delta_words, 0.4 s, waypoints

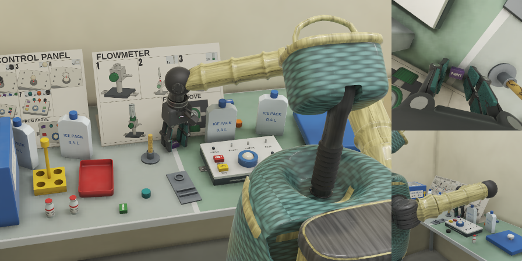R -24 1087 1519, -4 100 6, -85 0 -53, 45. Camera 1109, 2 57 82, 100 -4 0

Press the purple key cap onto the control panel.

R right 0 tipaway 0 close 24
